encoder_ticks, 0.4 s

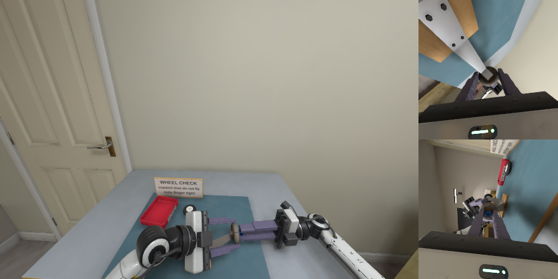R joints 13 37 -7 78 -52 85 -1, 455 -190 92, 11 99 0, 1 0 -100, 26. L joints 33 12 -49 103 -126 52 116, 460 -158 91, 26 -86 -44, 77 -9 63, 58. Torso joints 377. Base. Camera 161 -18 537, 92 -19 -35, -20 -98 0
2198,2469,1965,2933,1452,3016,2032,26,2421,2184,1494,3216,609,2645,3366,58,377,0,0,2048

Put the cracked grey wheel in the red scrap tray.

2202,2491,1935,2935,1481,2997,2256,10,2421,2185,1494,3216,610,2645,3366,47,377,0,0,2048
